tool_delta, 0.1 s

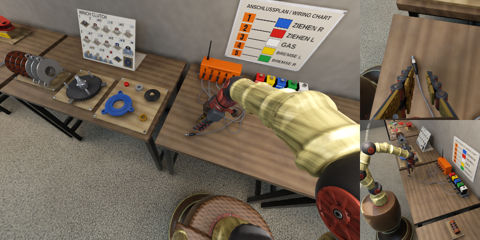R 92 640 368, -34 94 5, 13 0 99, 25. Base. Camera 735, 0 85 52, 100 0 0

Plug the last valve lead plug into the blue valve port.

R512491504505500486500 B500500500
